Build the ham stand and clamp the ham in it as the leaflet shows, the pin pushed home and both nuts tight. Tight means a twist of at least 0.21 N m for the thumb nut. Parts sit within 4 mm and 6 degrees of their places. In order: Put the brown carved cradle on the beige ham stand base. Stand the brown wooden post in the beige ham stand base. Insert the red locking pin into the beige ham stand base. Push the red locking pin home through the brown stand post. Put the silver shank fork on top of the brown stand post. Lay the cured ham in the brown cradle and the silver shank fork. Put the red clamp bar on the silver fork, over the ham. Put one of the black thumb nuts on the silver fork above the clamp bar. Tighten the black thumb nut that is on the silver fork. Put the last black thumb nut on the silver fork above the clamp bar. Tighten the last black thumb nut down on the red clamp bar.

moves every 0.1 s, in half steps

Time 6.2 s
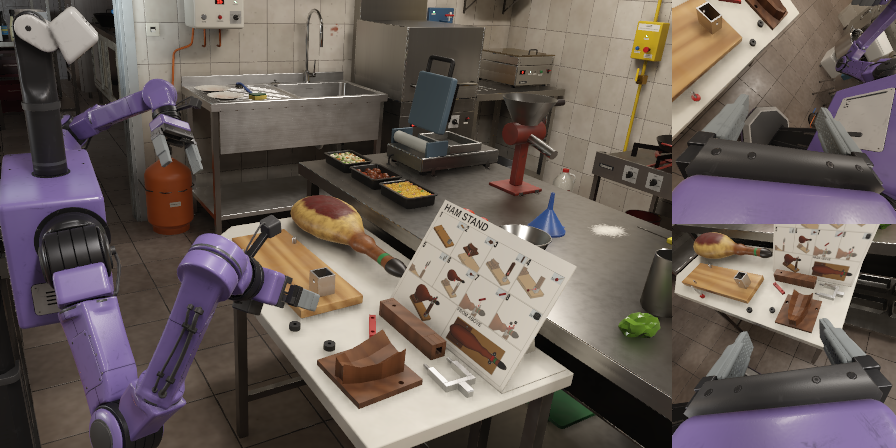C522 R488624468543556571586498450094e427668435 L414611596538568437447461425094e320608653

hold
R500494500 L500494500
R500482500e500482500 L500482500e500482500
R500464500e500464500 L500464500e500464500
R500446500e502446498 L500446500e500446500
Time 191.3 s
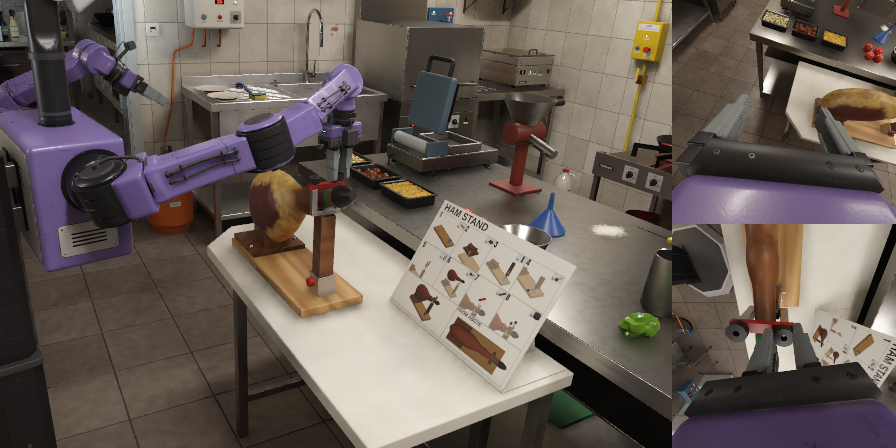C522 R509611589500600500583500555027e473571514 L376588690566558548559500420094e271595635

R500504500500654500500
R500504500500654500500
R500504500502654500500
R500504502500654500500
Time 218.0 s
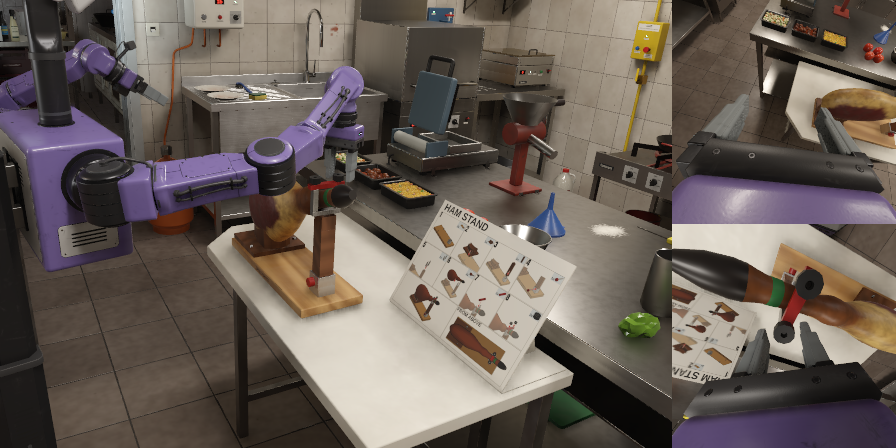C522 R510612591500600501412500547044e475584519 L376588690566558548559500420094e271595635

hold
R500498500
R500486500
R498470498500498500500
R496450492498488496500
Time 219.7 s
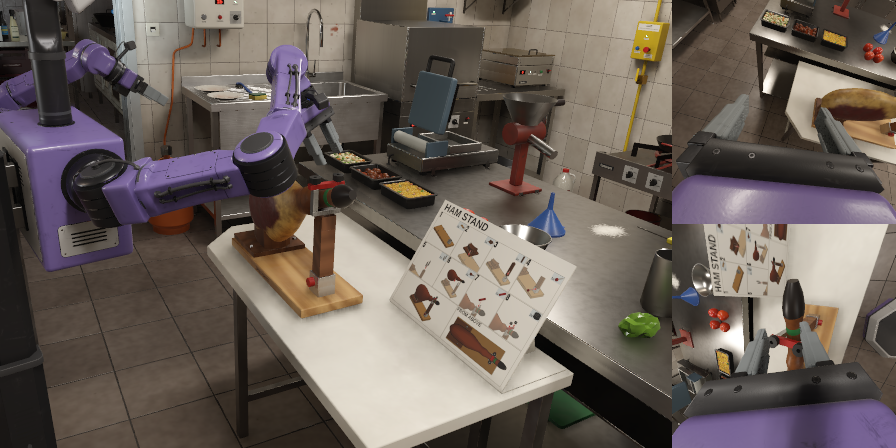C522 R503594571547588509441539429044e476575487 L376588690566558548559500420094e271595635

R474524453480402463500
R474528455480402465500
R472530455480402465500
R470530454480402463500
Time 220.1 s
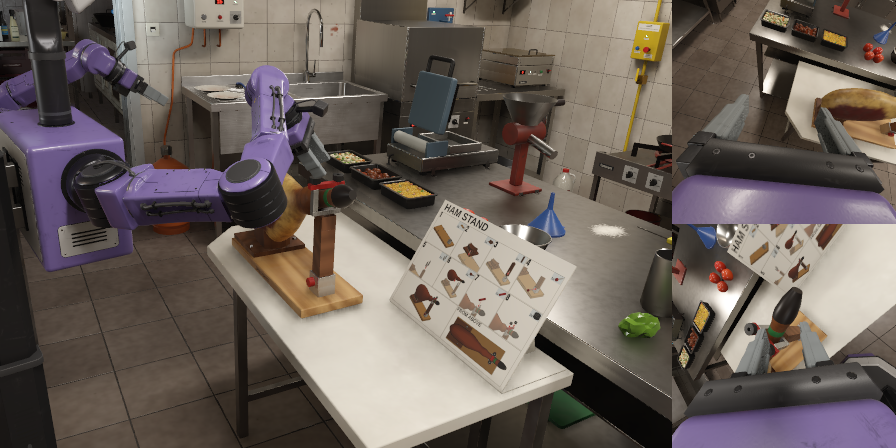C522 R499598564554579528494536407044e472581469 L376588690566558548559500420094e271595635

R468532452480400463500
R466530452480402463500
R466528454480402465500
R466524454482404465500
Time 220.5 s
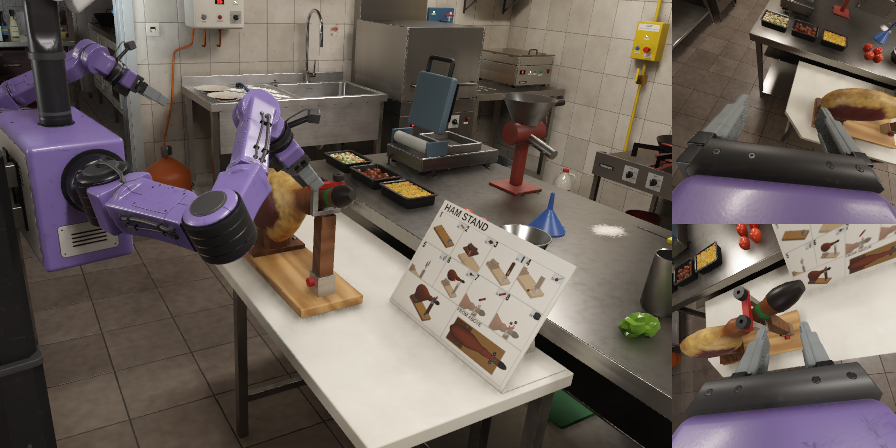C522 R494603556549573547550521416044e461588450 L376588690566558548559500420094e271595635

R466520456484408467500
R472516463485422471500
R477510471489438477500
R487506481493462486500
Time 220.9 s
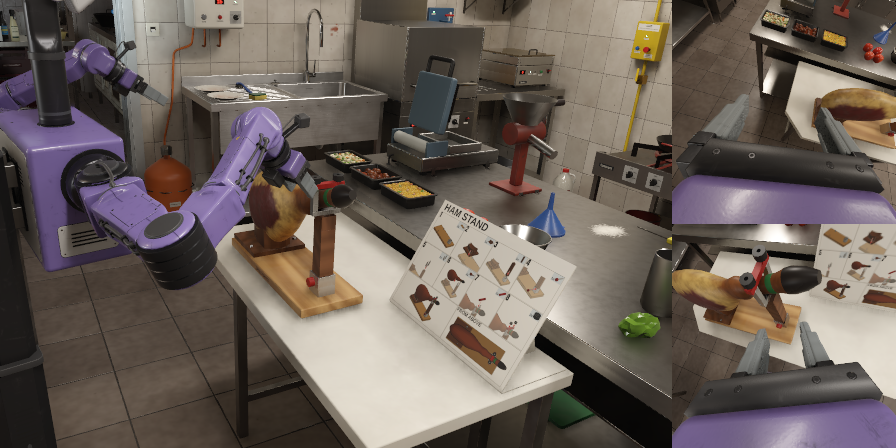C522 R489606551538571560582505442044e449592439 L376588690566558548559500420094e271595635

hold
hold
R500500498500498500500
hold
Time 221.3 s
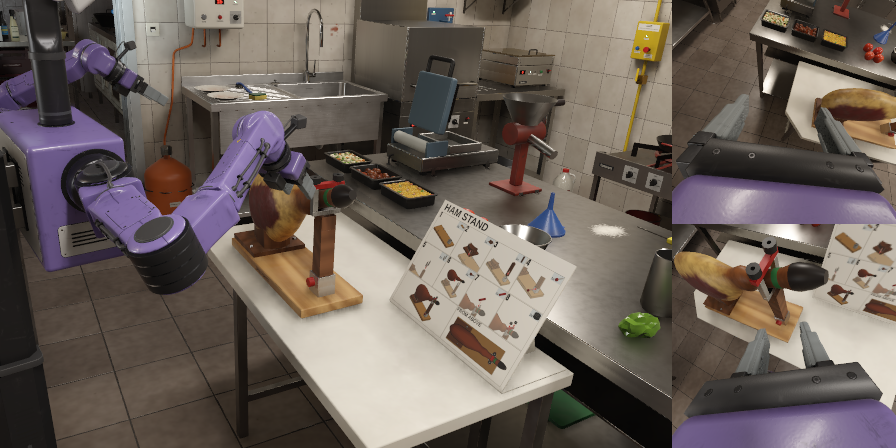C522 R488606549533570563588500453044e447593437 L376588690566558548559500420094e271595635

hold
R500500500
hold
hold
R507490514492502506500
